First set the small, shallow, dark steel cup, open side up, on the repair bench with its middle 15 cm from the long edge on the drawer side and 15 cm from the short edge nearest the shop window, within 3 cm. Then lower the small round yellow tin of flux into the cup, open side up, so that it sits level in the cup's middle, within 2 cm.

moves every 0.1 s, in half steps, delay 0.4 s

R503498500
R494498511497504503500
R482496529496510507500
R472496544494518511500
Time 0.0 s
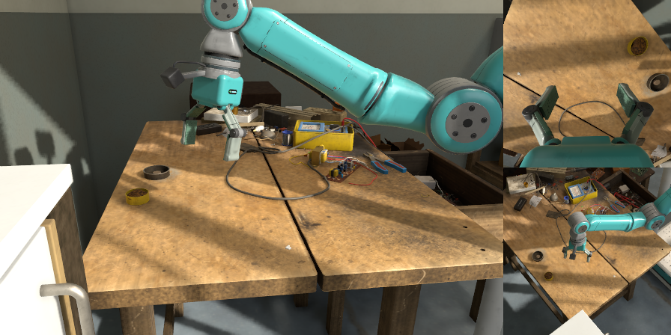C520 R480558419484598490426495567096

R464498553490524515500
R462500559489528520500
R465502556489528520500
R465504552489528520500
R465508552489528520500
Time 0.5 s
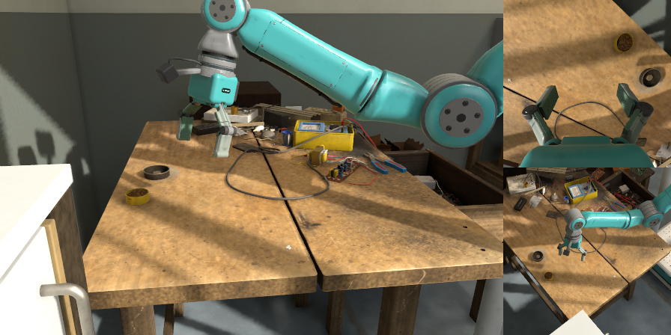C520 R475558426477597488433493574096

R468512549489528520500
R470514550490528518500
R468518549490528518500
R470522550489528520500
R471528548489528520500
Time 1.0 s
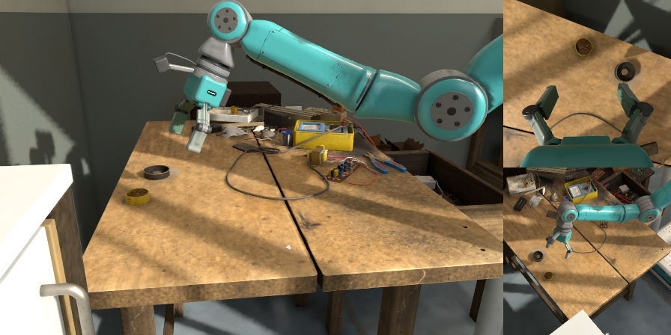C520 R464560442457589487457492590096

R469536547489528520500
R473538543492524516500
R482532532496518512500
R490518518498510509500
R498506506499504504500
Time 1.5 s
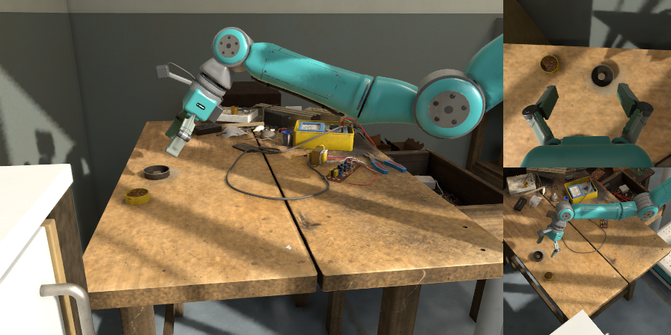C520 R455567456440580492483497599096

hold
hold
hold
hold
R503496497
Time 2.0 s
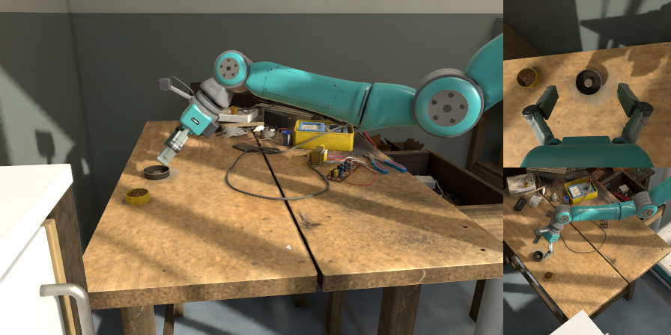C520 R451574462433574496495500600096

R503494497
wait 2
R500500500500500500484
R492514501
R482526503500500500475
R480528502
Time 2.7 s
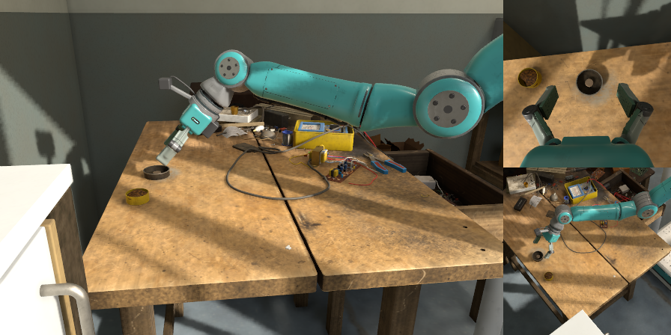C520 R451573462433574496495500600096

R486520501
R494510501
hold
hold
R503498500500500500460
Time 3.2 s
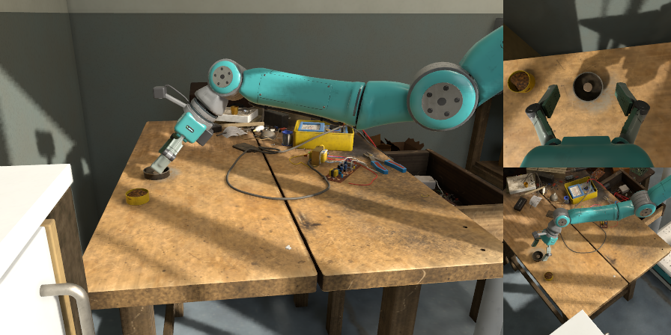C520 R447579462434575496495500600085

R501498498500500500460
R501496498502500501460
hold
R503496500500500500460
R502496501500500500490
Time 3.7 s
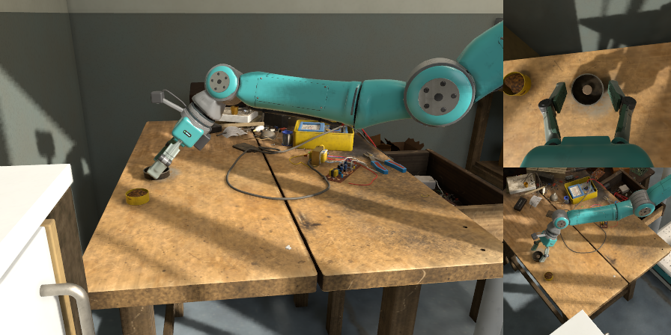C520 R447580462434575496495500600071

R502492501500500500490
R501476498500500500490
R501460498
R501456498
R503458500
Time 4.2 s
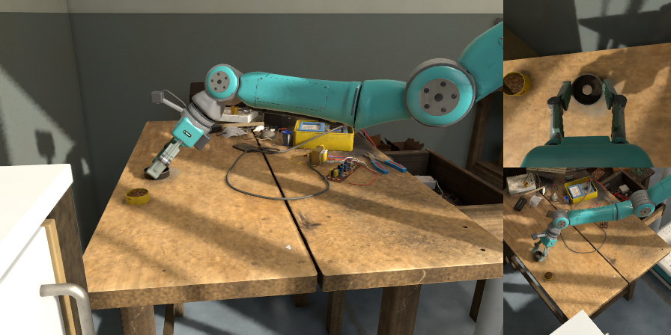C520 R447580462433575497495500600053

R503474500
hold
R500496500
hold
hold
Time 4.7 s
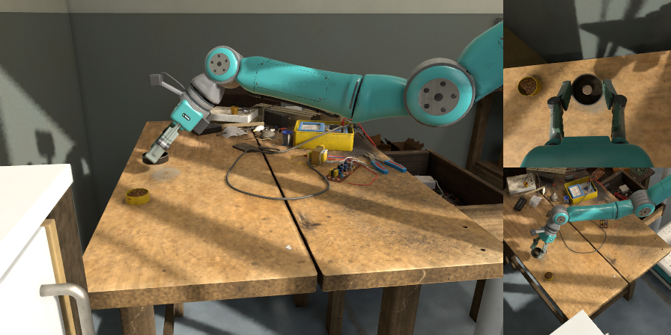C520 R447571462433575497495500600053

hold
R523498491
R545498480
R565498471500498500500
R582496463
R591498458500496500500
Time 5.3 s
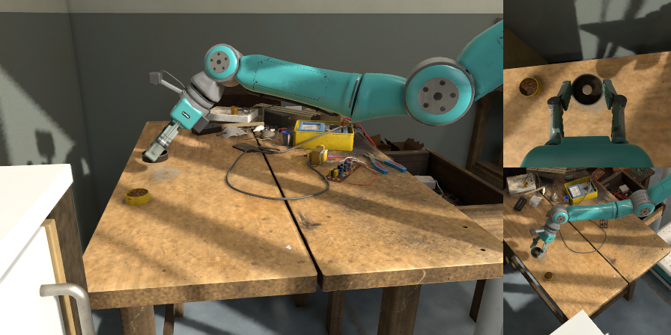C520 R446571462434575497495500600053

R592498456
R594498458497496500500
R594498458497494500500
R594498458
R594498458500496500500
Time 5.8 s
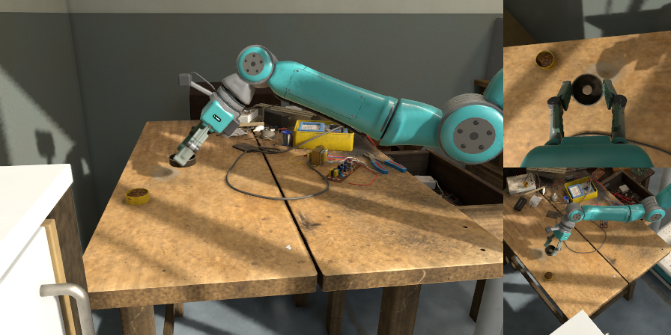C520 R465570454433575496493499600053

R594498458501494498500
R594498458
R594498458498496499500
R594498458500496500500
R594498458500496500500
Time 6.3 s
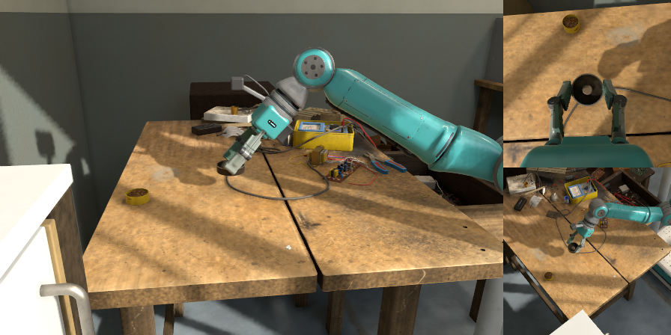C520 R491570442433574493490500599053

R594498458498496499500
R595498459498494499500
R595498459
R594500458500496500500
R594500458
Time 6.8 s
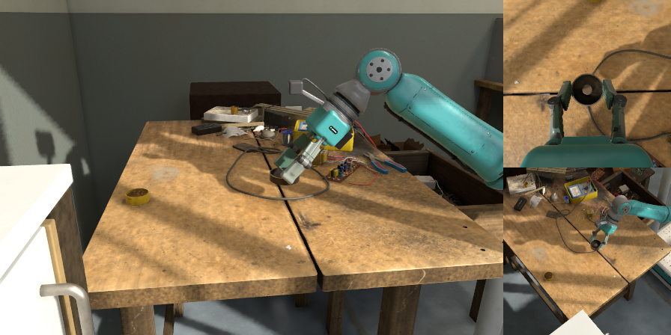C520 R517570430434574491486499599053

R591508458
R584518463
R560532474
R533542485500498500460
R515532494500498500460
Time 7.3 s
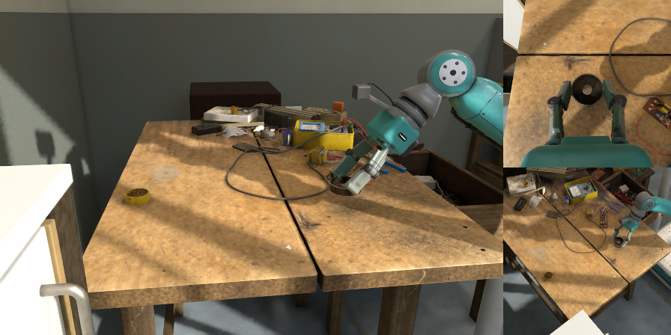C520 R543570418434574489483499599053

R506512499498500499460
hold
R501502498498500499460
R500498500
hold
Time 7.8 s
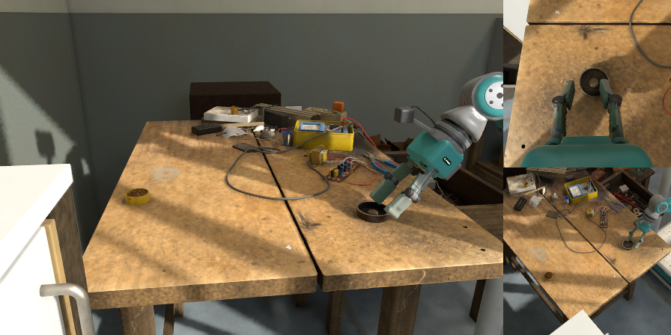C520 R556578412434574489482499598044

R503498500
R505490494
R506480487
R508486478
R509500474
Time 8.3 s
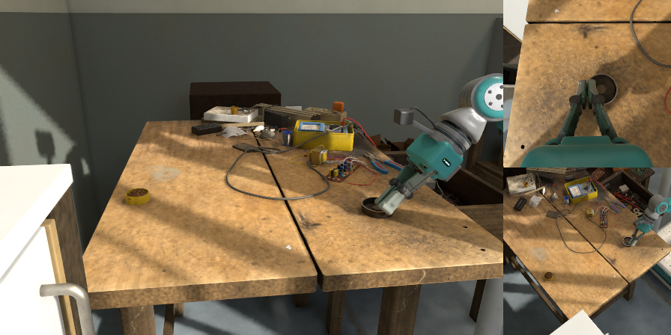C520 R556579412435575488482500598002

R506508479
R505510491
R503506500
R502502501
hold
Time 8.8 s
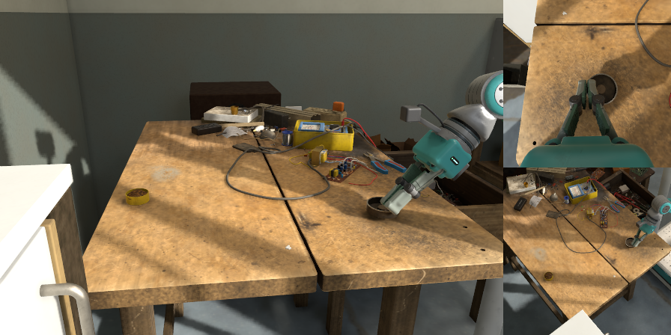C520 R558577407435575488482500598002

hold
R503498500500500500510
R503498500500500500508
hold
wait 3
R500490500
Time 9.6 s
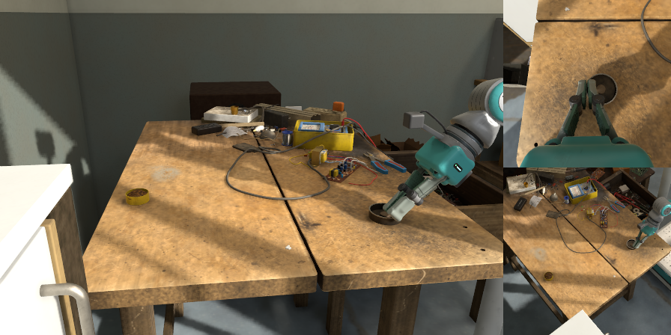C520 R558579406435575488482500598002

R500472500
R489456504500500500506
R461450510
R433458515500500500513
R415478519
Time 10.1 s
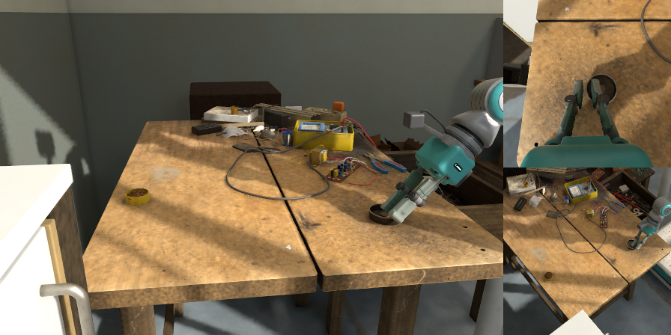C520 R558578406435575488482500598014

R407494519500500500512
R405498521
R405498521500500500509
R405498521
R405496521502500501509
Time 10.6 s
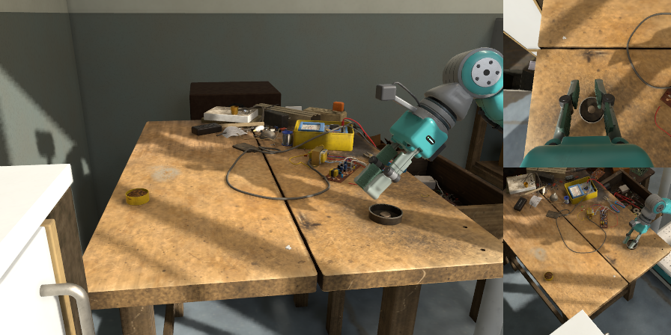C520 R544568409435575488482500598027

R405496521
R405498521499500502509
R405498521
R405498521502500501509
R405498521
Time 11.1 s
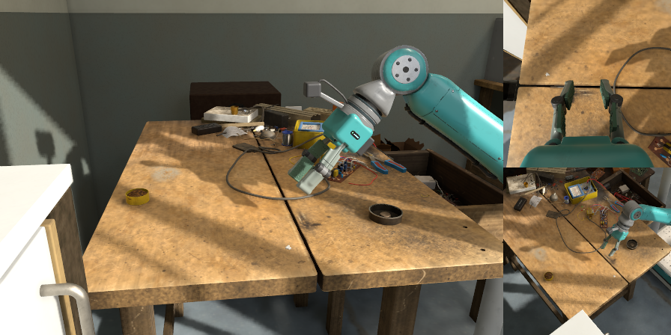C520 R517568415435575488482500598050

R405498521500500500509
R405498521
R405502521
R405508521
R408512521
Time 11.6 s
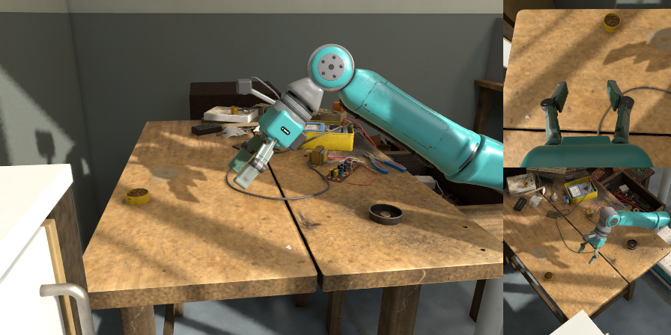C520 R490568422435575488482500598067

R412516519
R425516516
R444512511
R465508508
hold
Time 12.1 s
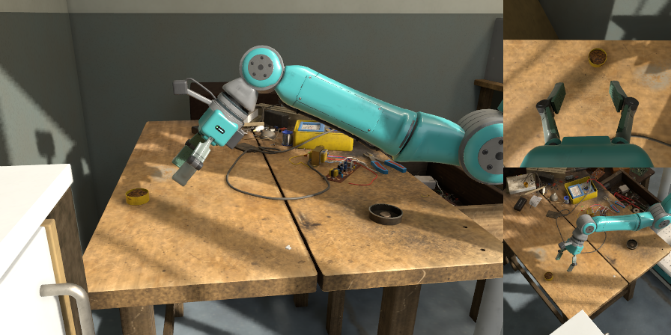C520 R463570428436575488482500598075

R500500500
hold
hold
hold
R493508496502502501489
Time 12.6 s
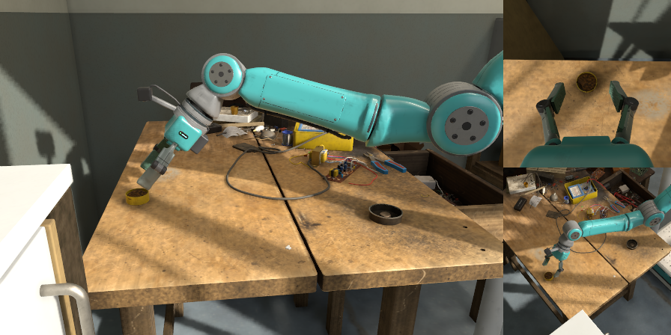C520 R449573431435575488482500598075

R481520495502502501482
R481520495499500502500
R487512497
R496506499500500500500
hold
hold
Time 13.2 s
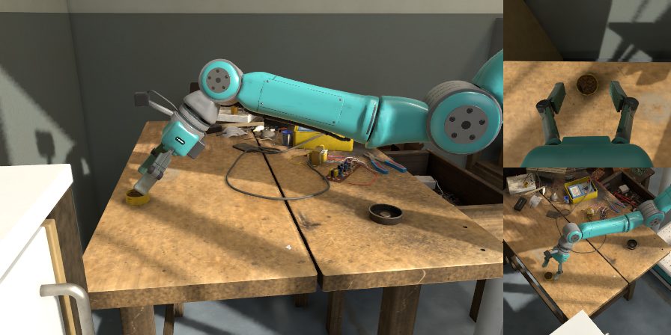C520 R447576430435575489483499598075

R501498498500500500460
R501498498500500500460
R503496500500500500460
R502496501500500500490
R502496501500500500490
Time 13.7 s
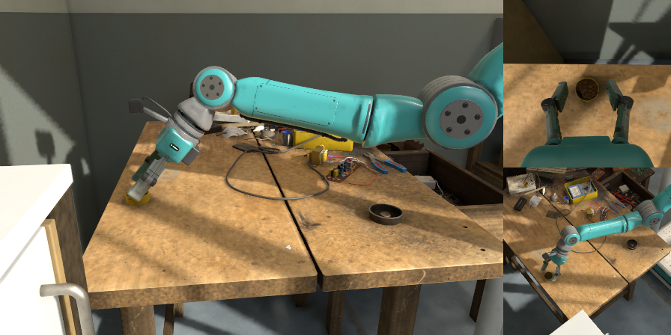C520 R445578430435575488482500598059

R501496498500500500490
hold
hold
hold
hold
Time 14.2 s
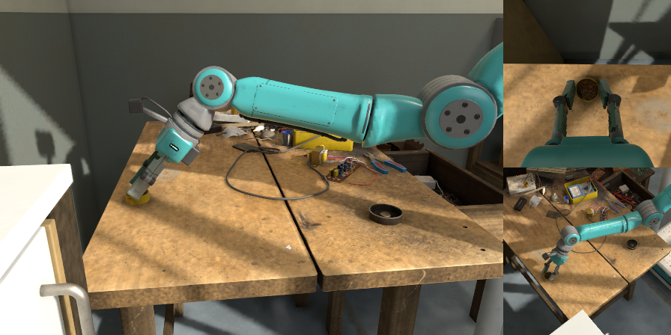C520 R445578430435575488483500598041

hold
R504476501
R511458499
R538454495
R567462490
R587478488
R595494487
R599500486
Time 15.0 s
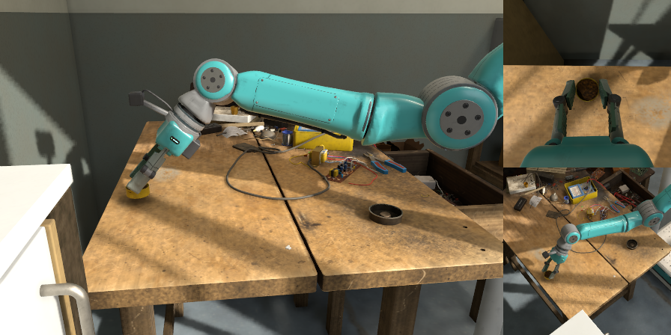C520 R446574430435575488483500598041

R599500486
R599502486
R599502486
R599502486
R599502486
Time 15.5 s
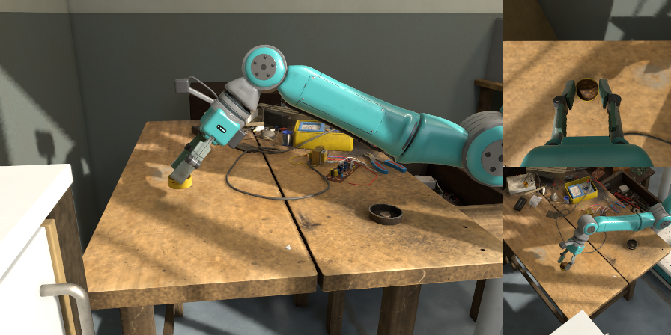C520 R469569426434575489483500598041

R599502486
R599500486
R599502486
R599502486
R599502486
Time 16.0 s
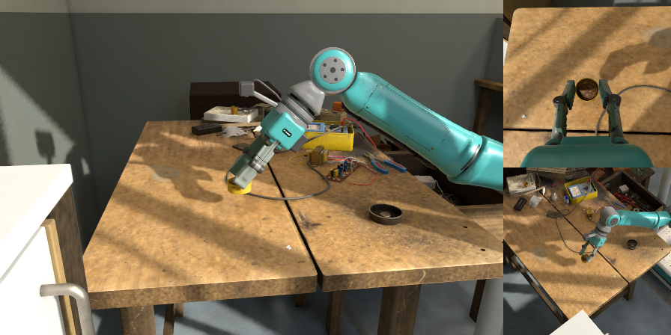C520 R496569422434575489483500598041

R598502487
R594500486
R588500487
R569502489
R545500493
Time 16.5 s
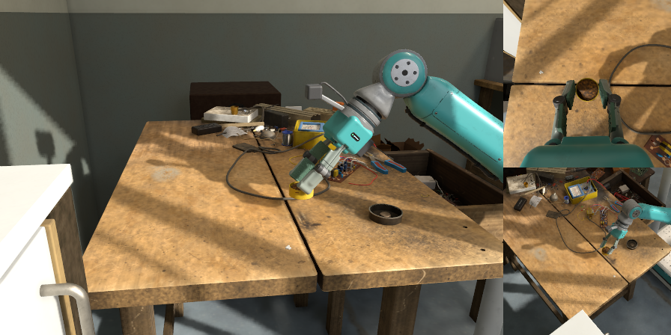C520 R523570418434575489483500598041

R523498498
hold
hold
hold
hold
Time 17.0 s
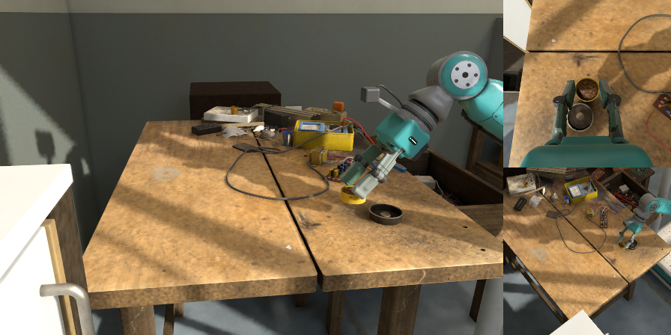C520 R544570414435575489483500598041

hold
R502500501
R503500503
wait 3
R521498496
R542500493
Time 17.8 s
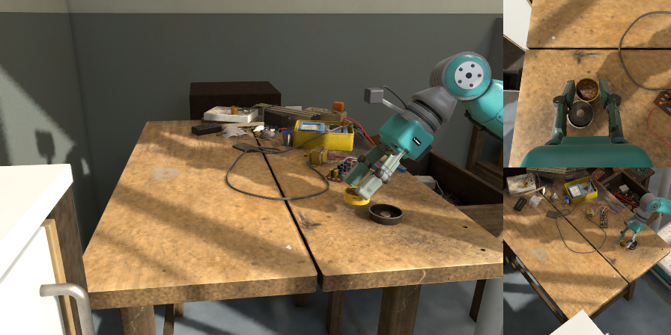C520 R545571415435575488482500598041

R555506493
R555512493
R536518493
R515520497
R506520499
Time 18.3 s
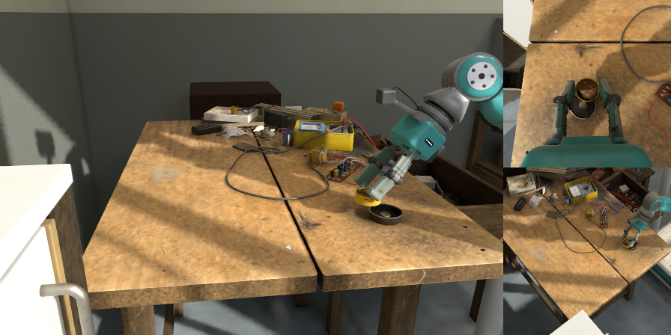C520 R550571414435575488483500598041

R502518501
R502510501
hold
hold
R502500501500500500519
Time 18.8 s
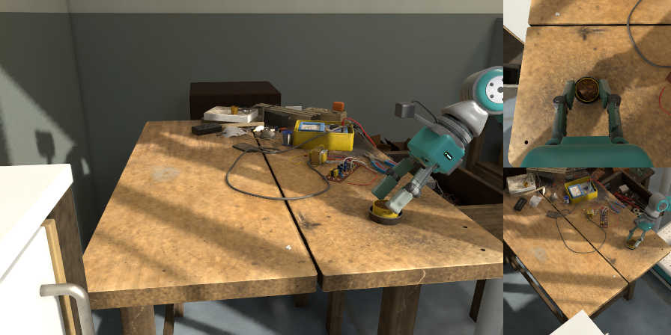C520 R557577413435575488482500598041

hold
hold
hold
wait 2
R501494498500500500520
R501476498
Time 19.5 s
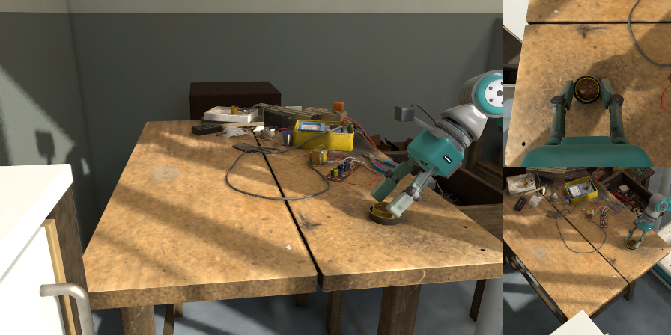C520 R557578413435575488482500598054

R502456501500500500528
R502438501
R503426500
R500436500
R500456500
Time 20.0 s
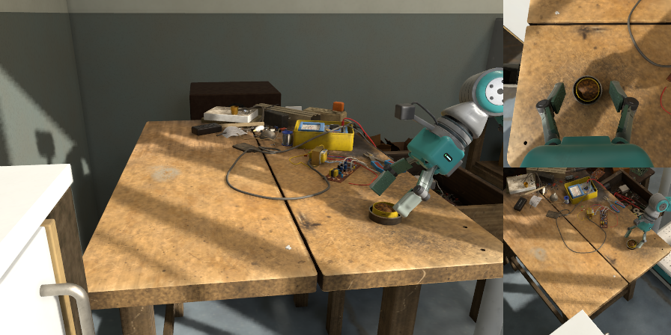C520 R557576413435575488483500598080

R502476501
hold
hold
R501498498
hold
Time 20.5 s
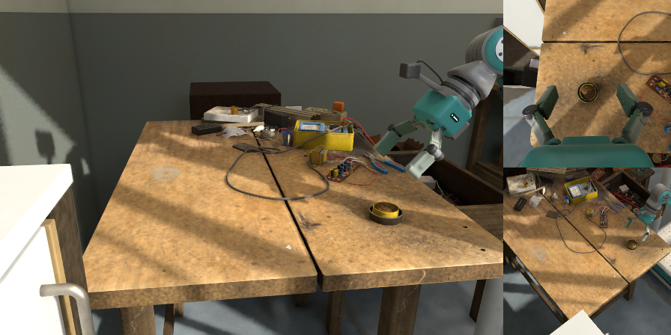C520 R557560413435575489483500598096

hold
R502498501
hold
hold
hold
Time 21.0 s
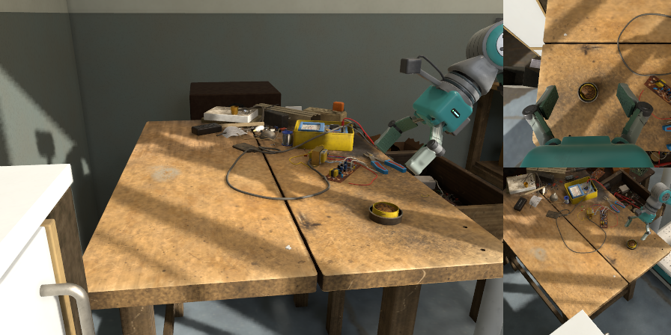C520 R557559413435575488483500598096

hold
hold
hold
hold
hold
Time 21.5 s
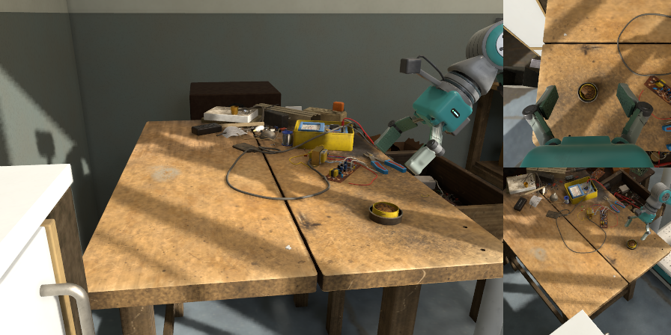C520 R557559413435575488482500598096

done
